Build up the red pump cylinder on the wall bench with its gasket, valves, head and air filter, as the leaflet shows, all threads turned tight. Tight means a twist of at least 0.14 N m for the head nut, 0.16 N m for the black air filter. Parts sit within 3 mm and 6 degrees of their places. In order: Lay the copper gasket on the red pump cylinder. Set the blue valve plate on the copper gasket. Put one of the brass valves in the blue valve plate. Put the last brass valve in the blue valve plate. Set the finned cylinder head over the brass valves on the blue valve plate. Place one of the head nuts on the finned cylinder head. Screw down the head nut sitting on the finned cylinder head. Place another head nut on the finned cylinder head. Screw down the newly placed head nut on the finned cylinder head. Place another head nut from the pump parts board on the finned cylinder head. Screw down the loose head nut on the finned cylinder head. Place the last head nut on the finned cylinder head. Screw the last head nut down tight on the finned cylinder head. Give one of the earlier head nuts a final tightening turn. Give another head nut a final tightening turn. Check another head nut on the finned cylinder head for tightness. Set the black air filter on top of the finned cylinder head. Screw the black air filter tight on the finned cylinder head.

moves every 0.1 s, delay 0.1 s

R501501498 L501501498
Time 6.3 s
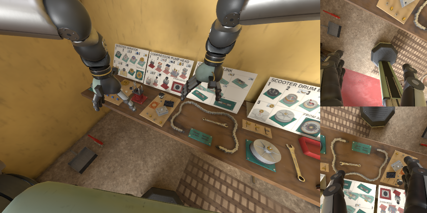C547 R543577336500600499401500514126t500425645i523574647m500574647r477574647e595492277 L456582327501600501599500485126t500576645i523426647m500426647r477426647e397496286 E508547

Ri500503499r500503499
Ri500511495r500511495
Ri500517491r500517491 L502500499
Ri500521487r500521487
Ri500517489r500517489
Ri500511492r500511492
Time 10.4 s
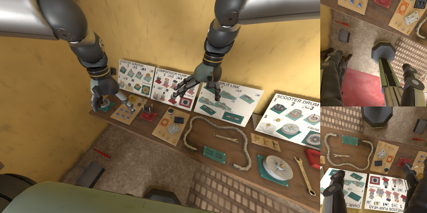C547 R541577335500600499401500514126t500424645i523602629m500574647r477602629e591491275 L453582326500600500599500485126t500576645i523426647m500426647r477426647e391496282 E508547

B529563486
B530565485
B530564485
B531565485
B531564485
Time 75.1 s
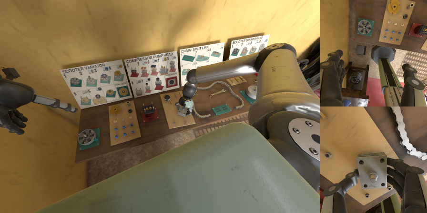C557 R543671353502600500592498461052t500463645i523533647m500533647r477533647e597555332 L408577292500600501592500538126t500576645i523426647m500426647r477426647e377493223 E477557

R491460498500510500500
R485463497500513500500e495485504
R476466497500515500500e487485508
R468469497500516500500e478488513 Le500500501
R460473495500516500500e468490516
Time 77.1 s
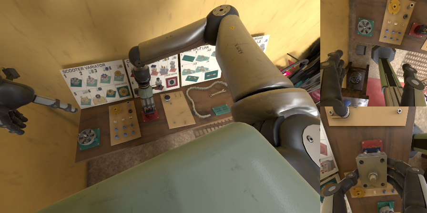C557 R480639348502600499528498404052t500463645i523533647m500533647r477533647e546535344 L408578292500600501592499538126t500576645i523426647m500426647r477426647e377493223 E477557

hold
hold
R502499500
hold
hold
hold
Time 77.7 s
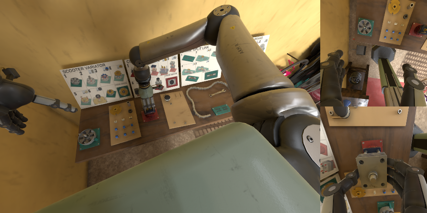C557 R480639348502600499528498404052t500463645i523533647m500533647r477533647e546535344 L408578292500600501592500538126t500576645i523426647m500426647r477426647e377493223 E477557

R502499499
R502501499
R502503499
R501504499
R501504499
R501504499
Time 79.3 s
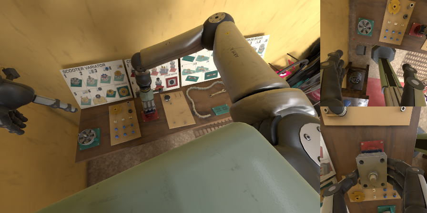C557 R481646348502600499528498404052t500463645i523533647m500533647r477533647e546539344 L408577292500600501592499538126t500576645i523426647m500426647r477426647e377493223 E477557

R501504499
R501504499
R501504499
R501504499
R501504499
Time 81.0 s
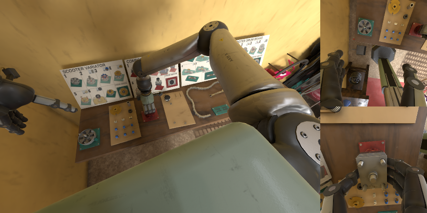C557 R481654348502600499528498404052t500463645i523533647m500533647r477534647e544545345 L408578292500600501592499538126t500576645i523426647m500426647r477426647e377493223 E477557

Rt500484505i500536501m500521504r500536501
Rt500469502i500563486m500531501r500560488
Rt500463498i500552486m500533498r500553485
Ri500530486m500523496
Rt500486497i500513491r500513491
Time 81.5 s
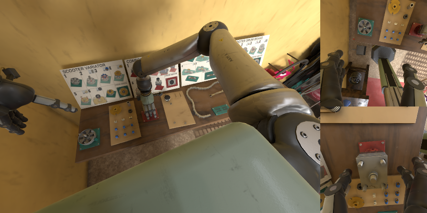C557 R481654348502600499528498404113t500435648i523591638m500566649r477590638e544545345 L408578292500600501592499538126t500576645i523426647m500426647r477426647e377493223 E477557

Rt500493498i500510492r500510492
Rt500495498r500507494
R501497499t500501499m500497500
R501492499t500506499m500493500
R502485499499500500500t500510500m500490500
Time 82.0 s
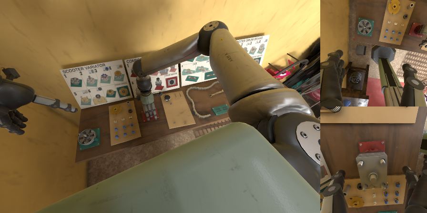C557 R481653348502600499528498404126t500426645i523602629m500571647r477602629e544545345 L408578292500600501592499538126t500576645i523426647m500426647r477426647e377493223 E477557

R503480499t500511500m500490500
R504479498500501500500t500509500m500490500
R507479497500502500500t500508500m500489500
R512482495500502500500t500506499m500489499
R516488494499502500500t500506499m500489499e512491499
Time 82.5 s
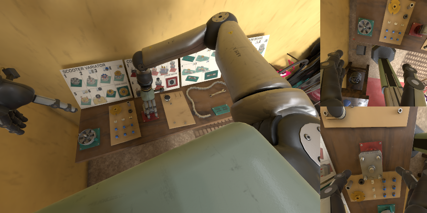C557 R484642347502600498526498403094t500441646i523602629m500553647r477602629e550538344 L408578292500600501592499538126t500576645i523426647m500426647r477426647e377493223 E477557

R520495492499503500500t500506499m500489498
R524499491499503500500t500507500m500489494
R528503490499503500500t500508500m500489490
R530506489t500509499m500490487
R531509488500502500500t500510496m500490490
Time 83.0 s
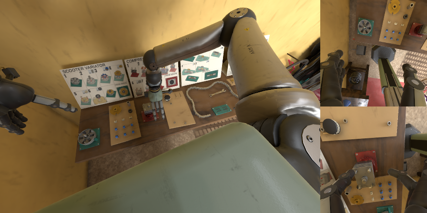C557 R495642343501600496521496402070t500449645i523602629m500537639r477602629e559537344 L408577292500600501592499538126t500576645i523426647m500426647r477426647e377493223 E477557

R531510488499503499500t500510493m500490494
R530512488499503499500t500509490m500490498
R529513489499502500500t500509487m500490499
R528514489500502500500t500509490m500495500
R526516490500503500500t500509494m500495500
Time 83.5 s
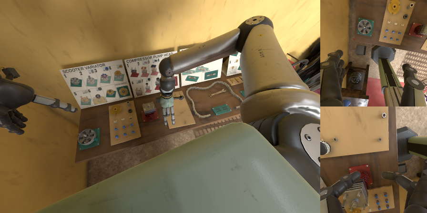C557 R511648337502600495517495402039t500465633i523602629m500522631r477602629e573541342 L408577292500600501592499538126t500576645i523426647m500426647r477426647e377493223 E477557

R524517490499503500500t500507498m500496500e517509495
R521517491499502500500t500506500e514507496 Le500499503
R519518493500502500500t500506501
R515519494500503500500t500506500
R512522494499503500500t500505500
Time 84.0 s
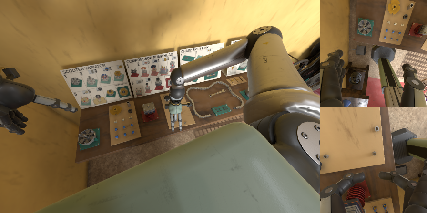C557 R522659333502600494512494401025t500475629i523602629m500518631r477602629e583546340 L408578292500600501592500538126t500576645i523426647m500426647r477426647e377493223 E477557

R510522496t500505500
R507522497500502500500t500500499m500499500
R504521498t500502499i500498502m500495498r500498502
R502519499500501500500t500501500i500501500m500501500r500501500e497515500
R501515499t500501500i500500501m500499500r500500501e500515499
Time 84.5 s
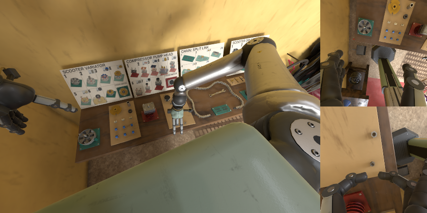C557 R526671331501600494509493401019t500479629i523602630m500515630r477602630e585554339 L408578292500600501592500538126t500576645i523426647m500426647r477426647e377493223 E477557

R500509499t500502500i500500499m500502501r500501500e499511499
Re500506499
R500500499i500501499
Rm500501500
hold
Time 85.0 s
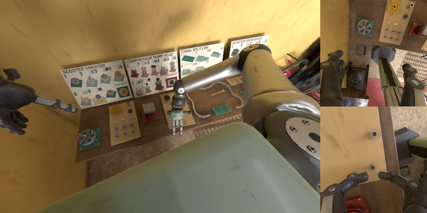C557 R526675331501600493508493401019t500480629i523602629m500517631r477602629e585559338 L408578292500600501592500538126t500576645i523426647m500426647r477426647e377494224 E477557

hold
hold
R500499499
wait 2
R500505499500498500500
R501510498500497500500
R501513498
R500512499
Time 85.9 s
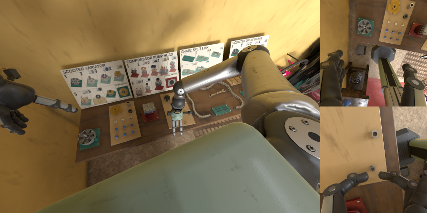C557 R526678331502600493511493401019t500481629i523603629m500517631r477602629e584561338 L408578292500600501592500538126t500576645i523426647m500426647r477426647e377494224 E477557

R500510499
R500507499
R500504500
hold
hold
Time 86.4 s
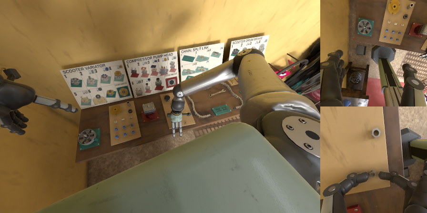C557 R526682331502600493511493401019t500481629i523603629m500517631r477602629e583563338 L408578292500600501592500538126t500576645i523426647m500426647r477426647e377494224 E477557

hold
hold
R501500499
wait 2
Rt500503500m500497500
R500501499t500505500m500495500
hold
R500500498m500495500
Rt500503501m500495500
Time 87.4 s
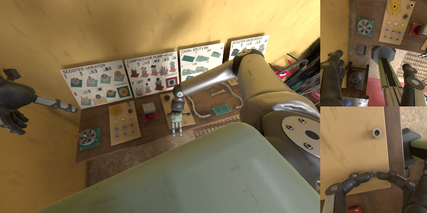C557 R526682331501600494511493401011t500485628i523603629m500513631r477602629e583563338 L408578292500600501592500538126t500576645i523426647m500426647r477426647e377494224 E477557

Rt500498500m500499499
R501500499t500500499i500497503m500496497r500497503
Rt500501498i500494505m500495496r500494505
Rt500502499i500494505r500494505
Rt500503499i500494505m500496499r500494505
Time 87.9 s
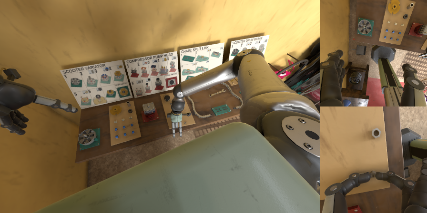C557 R526682331501600493511493401009t500485628i523599632m500511629r477599632e583563338 L408578292500600501592500538126t500576645i523426647m500426647r477426647e377494224 E477557

R500500499i500494505r500494505
Ri500493505r500494505
Rr500497502
hold
Ri500497502
R500496499i500497502r500498501
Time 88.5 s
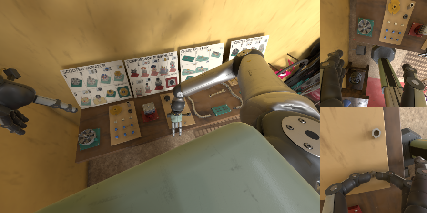C557 R526682331501600493511493401008t500485628i523590639m500511630r477592638e583563338 L408578292500600501592500538126t500576645i523426647m500426647r477426647e377494224 E477557

R500491499
R500484500500499500500t500503499r500497502
R499476500500497500500t500504499i500498501m500495498r500496502
R496471501500495500500i500497501r500495503
R491469502500492500500i500496502r500495503
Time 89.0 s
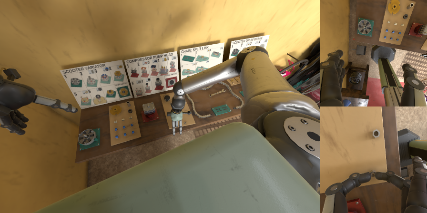C557 R525674331502600493514493401007t500486628i523586641m500511630r477587640e585558338 L408578292500600501592500538126t500576645i523426647m500426647r477426647e377494223 E477557

R485469504500490500500t500504498i500495502m500494497r500494503
R479471506500489500500i500494503
R472472510500489500500e472482510
R467475512500489499500r500496502
R462476514500488499500
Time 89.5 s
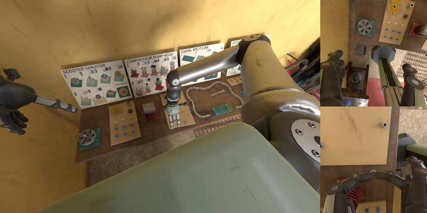C557 R516660334502600494531493405007t500486628i523580644m500511631r477581644e578551341 L408578292500600501592500538126t500576645i523426647m500426647r477426647e377493224 E477557

R459477514500489500500
R461478514500489500500
R466479512500488500500
R473482509500489500500
R478486507500491501500
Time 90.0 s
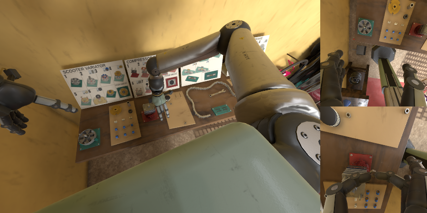C557 R496648342505600494551493414007t500486628i523578645m500511631r477578645e559544345 L408578292500600501592500538126t500576645i523426647m500426647r477426647e377494223 E477557

R486494505500493501500
R493504503500495500500
R498508501
hold
R501500499501500501500
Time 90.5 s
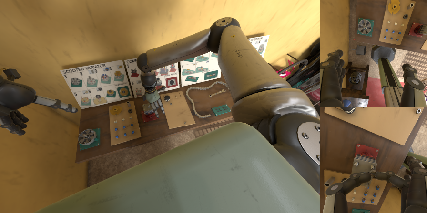C557 R489647345505600494560493420007t500486628i523578645m500511631r477578645e552543345 L408578292500600501592500538126t500576645i523426647m500426647r477426647e377494223 E477557

hold
hold
R501500499500500501500
R501502499499500503500
R501503499499500504500
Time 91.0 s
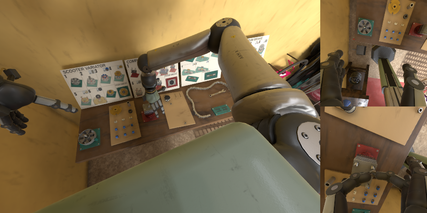C557 R489647345504600495560494420007t500486628i523578645m500511631r477578645e552543345 L408578292500600501592499538126t500576645i523426647m500426647r477426647e377494223 E477557

R502504500
R502504499
R501503499
R500502499
R501502499
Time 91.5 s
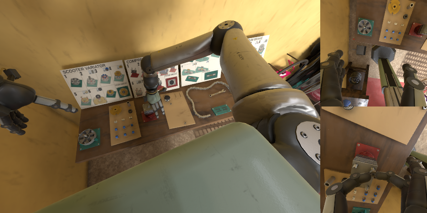C557 R489649345500600494560495420007t500486628i523578645m500511631r477578645e555545345 L408578292500600501592500538126t500576645i523426647m500426647r477426647e377494223 E477557

R501502499
R501503499
R501503499
R501502499
R501501499
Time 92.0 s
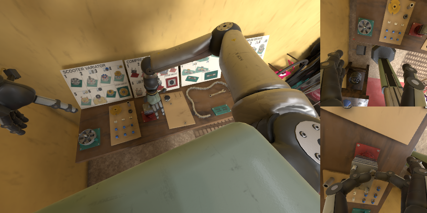C557 R489651345500600494560495420007t500486628i523578645m500511631r477578645e555546345 L408578292500600501592500538126t500576645i523426647m500426647r477426647e377494223 E477557

R501501499
hold
R501499499
hold
hold
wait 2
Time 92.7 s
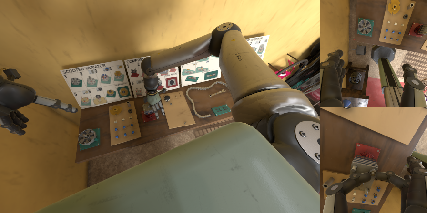C557 R489651345500600494560495421007t500486629i523578645m500510631r477578645e555546345 L408578292500600501592500538126t500576645i523426647m500426647r477426647e377494223 E477557

hold
R501499499501509501500t500505497m500493497
R501500499503519502500t500506496m500492496
R501500499504528503500m500491496
R501500499504536503500i500499500
R501500499504544504500t500507496
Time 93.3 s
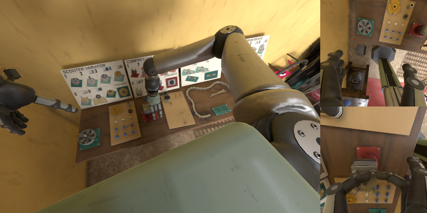C557 R489651345496600499532500405007t500486629i523578645m500510630r477578645e558548345 L408578292500600501592499538126t500576645i523426647m500426647r477426647e377494223 E477557

R501500499504549504500e507510499
R500500499502551505500 Le501500503
R500501499501553505500e504508500
R500500499499554506500
R500500499498553506500
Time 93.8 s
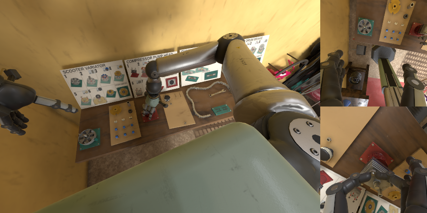C557 R488651346493599509442503418007t500486629i523577645m500510631r477578645e562553345 L408578292500600501592500538126t500576645i523426647m500426647r477426647e377494224 E477557

R500500499497553506500e500508499
R500500498496550505500t500505497m500494497e497496501
R500500498497538504500t500502499m500498499
R500499498499518502500t500499500m500500499
R500499498501487499500m500501500
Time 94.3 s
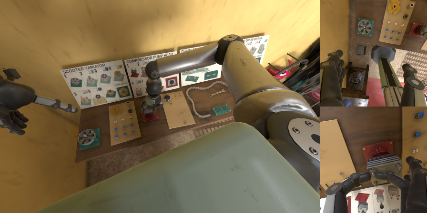C557 R488651346493599511401494488007t500486629i523577645m500510631r477578645e562554344 L408578292500600501592500538126t500576645i523426647m500426647r477426647e377493223 E477557

R500499498503459496500t500498500e497490501
R500499498504446494500m500502500
R500499498504445494500t500496500i500502499m500504500r500502499
R501499498504446494500t500496500m500504500
R502499499505445494500i500506497m500504500r500506497e495489501
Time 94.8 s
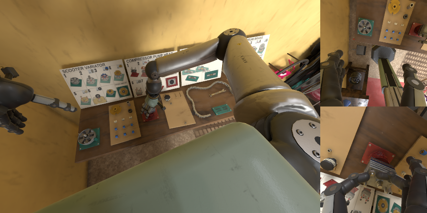C557 R488650345492599510439503421013t500482629i523578645m500513631r477579645e561550345 L408577292500600501592499538126t500576645i523426647m500426647r477426647e377493223 E477557

R502500499505445494500t500501500i500514492r500514492
R501500500504445494500t500504500i500523485m500498500r500522485
R502500499504445494500t500507500m500495500e495488500
R501499499504448494500
R501499499503460496500t500502499i500503497m500497498r500504497
